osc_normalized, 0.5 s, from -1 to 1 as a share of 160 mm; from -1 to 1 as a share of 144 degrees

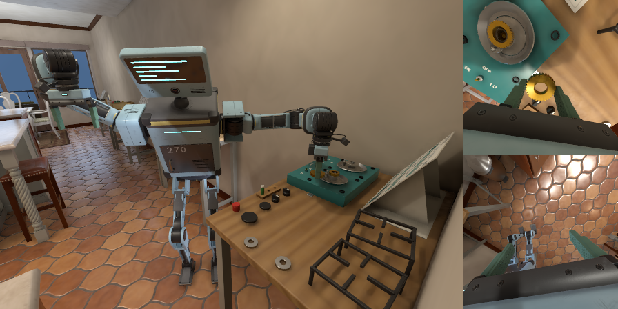R 374 -324 1196, 0 0 -100, 0 -100 0, 110. L 387 566 971, 0 0 -100, 91 -41 0, 55. Base. Camera 1129 181 1343, -94 5 -35, 6 100 -2

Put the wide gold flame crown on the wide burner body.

[0.000, 0.000, 0.000, 0.000, 0.000, 0.000, -1.00, -0.460, 0.720, 0.001, 0.002, 0.000, 0.000, 0.18, 0.000, 0.000, 0.000]
